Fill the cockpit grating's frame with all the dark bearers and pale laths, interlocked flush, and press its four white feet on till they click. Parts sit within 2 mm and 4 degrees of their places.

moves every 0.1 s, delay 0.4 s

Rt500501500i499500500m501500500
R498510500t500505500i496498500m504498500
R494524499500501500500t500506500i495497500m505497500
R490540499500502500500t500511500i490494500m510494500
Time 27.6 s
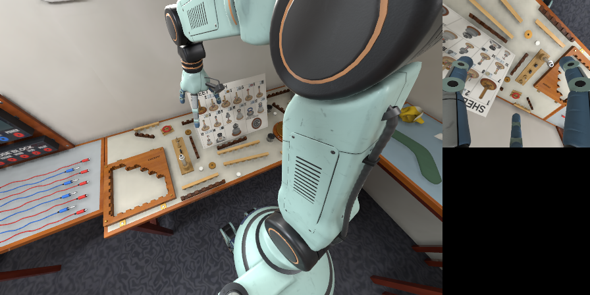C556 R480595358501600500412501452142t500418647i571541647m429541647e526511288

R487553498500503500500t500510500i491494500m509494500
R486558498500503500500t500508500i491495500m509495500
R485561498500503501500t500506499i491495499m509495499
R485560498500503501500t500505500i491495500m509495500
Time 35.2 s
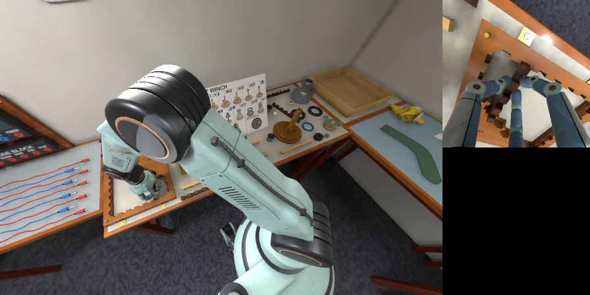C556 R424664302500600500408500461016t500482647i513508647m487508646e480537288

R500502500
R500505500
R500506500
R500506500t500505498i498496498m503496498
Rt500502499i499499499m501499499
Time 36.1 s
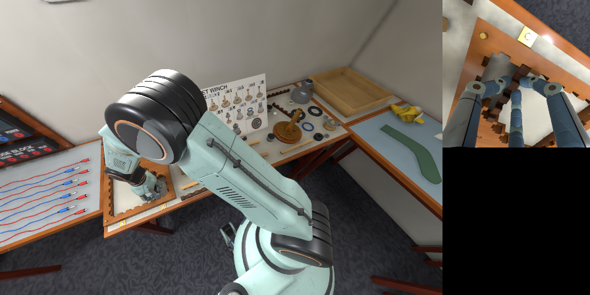C556 R424667302500600500408500461017t500482647i513508646m486508647e479539288

R500499500i503501500m498501500
R500494500
R502486500500501500500i503501500m498501500
R510477501500508500500
R520472502500516500500t500499499
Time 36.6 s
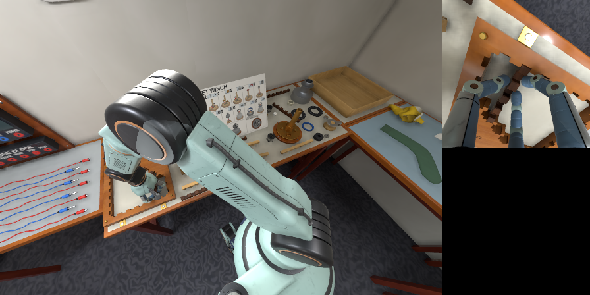C556 R424667302500600500408500461023t500479647i516510646m483510647e479538288

R532471503500526499500
R541474503499533499500t500499500i501501500m499501500
R544484504499536500500
R544493504500536499500t500499500i501501500m499501500
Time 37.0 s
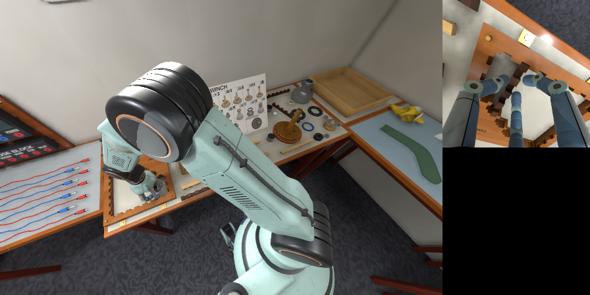C556 R427659302499600500405499469027t500478647i518511646m482511647e485532287

R544498504500536499500
R545501504500537499500i501500500m499500500
R545503504500536499500
R544505504500536499500
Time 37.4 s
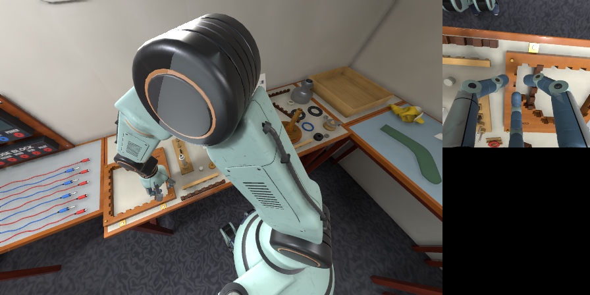C556 R444650303499600500402499518029t500477647i519511646m481511647e499521286

R544511504500536499500
R542516504500534499500
R529518503500523499500
R513518501500511499500
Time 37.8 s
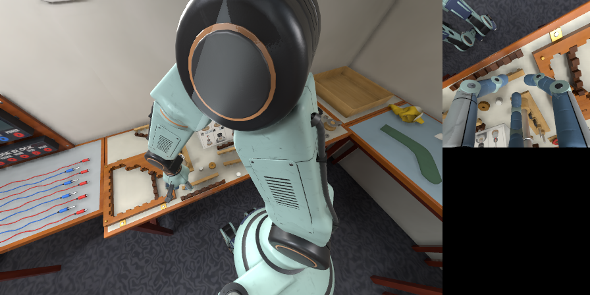C556 R464651305499600500426499567031t500477646i520512646m480512647e509516286

R504512500
R501504500500501500500
hold
hold
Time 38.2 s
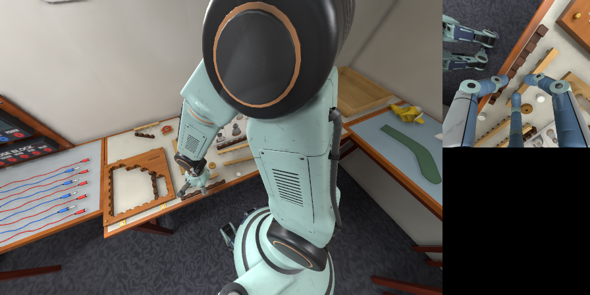C556 R479658306500600500459500591031t500477646i520512646m480512647e510517290

R499509500
R498518499500499500500
R499519499
R500515500t500505500i496498500m505498500
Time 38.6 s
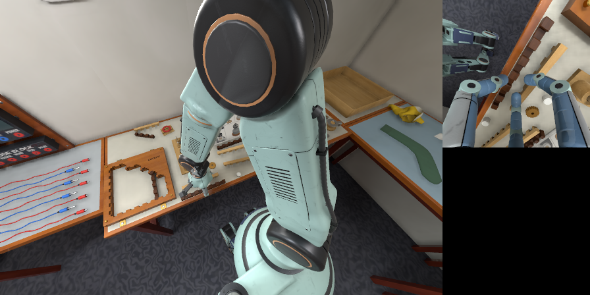C556 R479660306500600500461500592031t500477646i520512646m480512647e509517290

R500508500
R500503500t500505500i496498500m505497500
Rt500505500i496498500m505497500
Rt500505500i496498500m505497500
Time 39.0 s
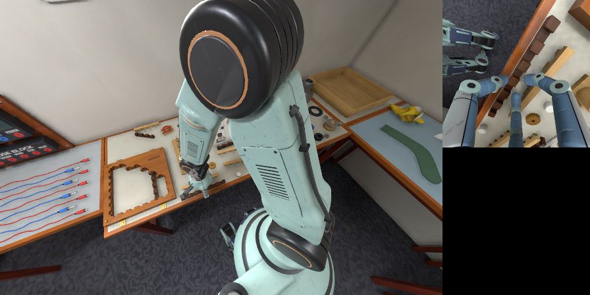C556 R479667305500600500460500592031t500477646i520511646m480512647e503522294

Rt500499500i496497500m505497500
Ri496497500m501498499
Rt500503499i499499499m503498498
Rt500508498i496498498m506496497
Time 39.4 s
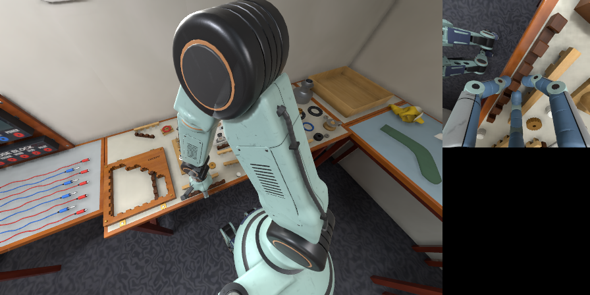C556 R479668306500600500460500592019t500483647i516509647m485509647e503523295

Rt500509497i496497497
R500499500t500507497i495496497m506495497
R500495500
R500487500
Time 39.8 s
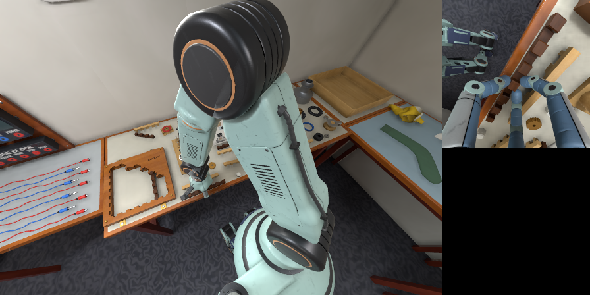C556 R479668306500600500460500592017t500482647i514508647m487508647e503523295

R500474500m505494497
R500465500
R500475499
hold
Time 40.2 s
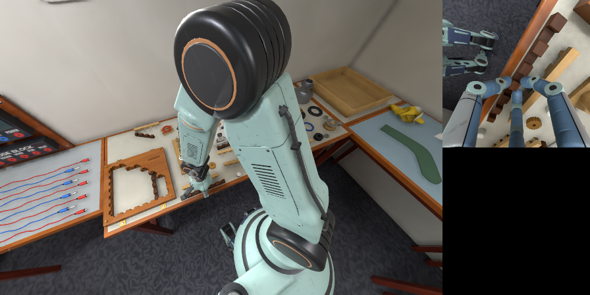C556 R479666305500600500460500592016t500483647i513509646m488509647e505521293

hold
hold
R490489500500506500500
R476479501500513500500i497495498
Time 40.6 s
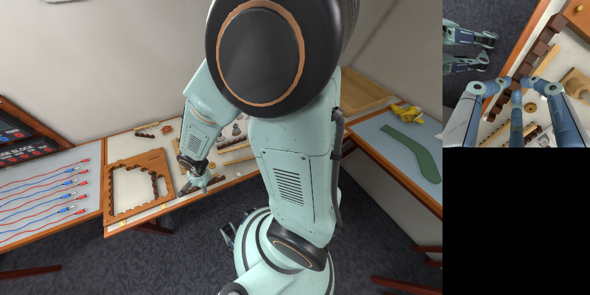C556 R479655306500600500460500592016t500483647i513509646m487508647e512515288

R460477501500521500500
R448481501500527500500
R441489501500531500500
R440496501500533500500
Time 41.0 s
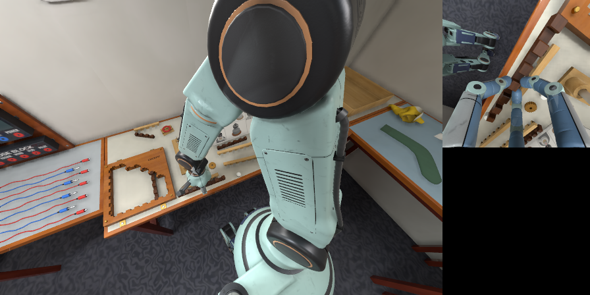C556 R476652306500600500466500594016t500483647i513508646m487508647e514514285

R439500501500533500500
R440501500500533500500
R440503500500533500500
R439505501501533501500
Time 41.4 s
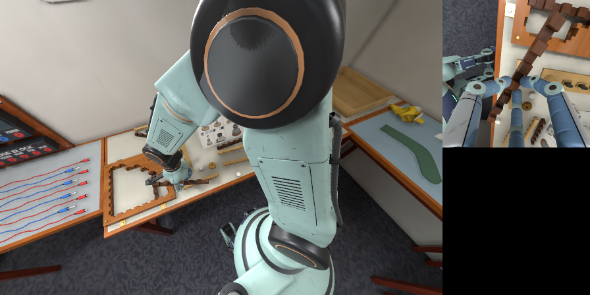C556 R453646306500600500508500600016t500483647i513508646m488508647e504518286

R441508501501532501500
R441511501500532501500
R445520501499530502500m504494497
R452529502499527502500
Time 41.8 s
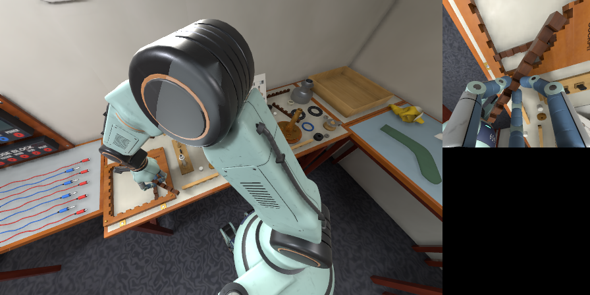C556 R427646307502600500554499584016t500483647i513508646m488508647e487530287

R469528501500517501500
R486521501501507500500
R497511501501502500500
R500503501501501500500
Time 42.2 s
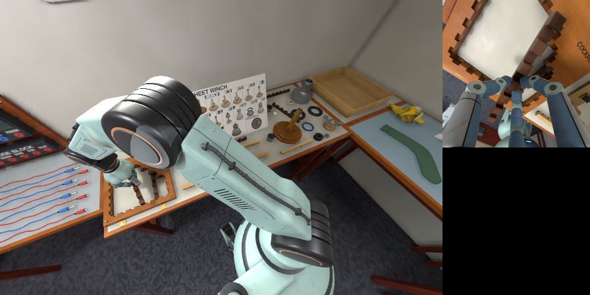C556 R402653308501600500586499550016t500483647i513508646m488508647e471548288

hold
hold
R500502501500501502500
R500503503500502502500
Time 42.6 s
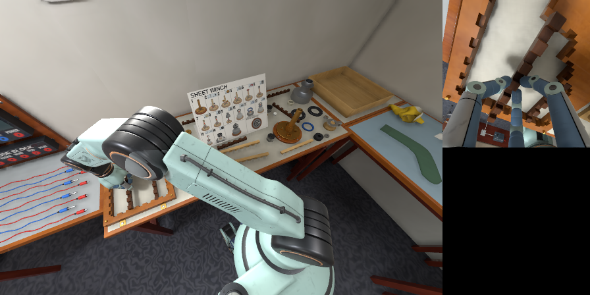C556 R396660308501600500592499540016t500483647i513508646m488508647e467554288

R500503502
R500503501500500499500
R500503499
R500502499
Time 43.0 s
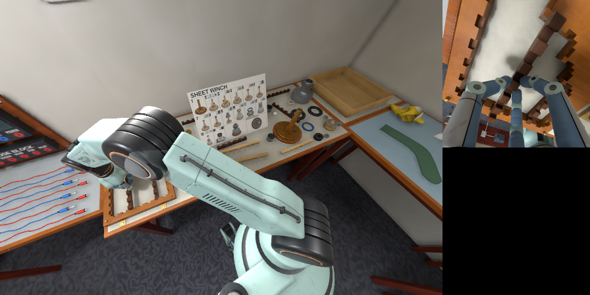C556 R396661308500600501592500539016t500483647i513508646m488508647e468554289

R500502500
R500502501
R500502501
R500503500
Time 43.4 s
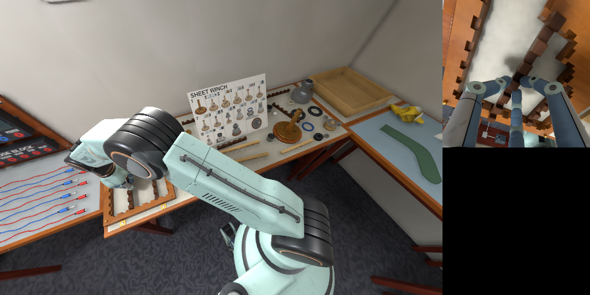C556 R396662309501600501592499538016t500483647i513508646m488508647e467555289

R500504500
R500504500
hold
hold
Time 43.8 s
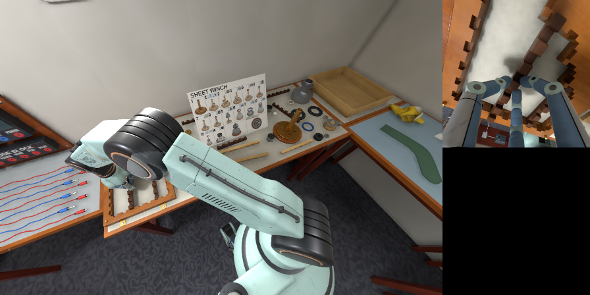C556 R396663309501600501592499538016t500483647i513508646m488508647e467556289

hold
R500502499
R500505499
R500506500
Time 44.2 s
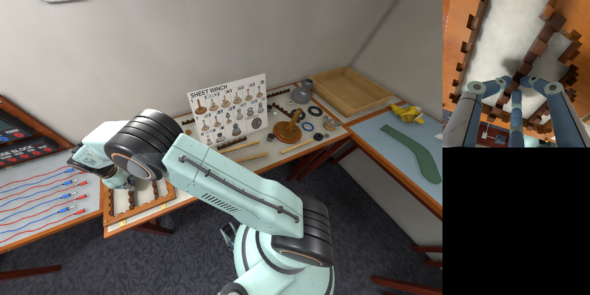C556 R396664309501600501592499538016t500482647i513508646m488508647e466556289

R500505500t500505498i498496499m502496499
R500503500t500502499i499499499m501499499
Rt500499500i501501500m499501500
Rt500497500i503502500m497501500
Rt500496500i503502500m497501500
